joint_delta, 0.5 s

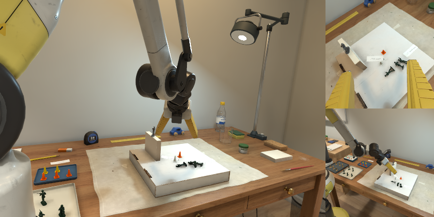R joints -32 33 150 18 57 -32, 520 388 182, 32 51 -80, 85 -53 0, 111. Torso joints 129. Camera 142 -252 420, 43 88 -19, 90 -43 5

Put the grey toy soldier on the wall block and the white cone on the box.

done
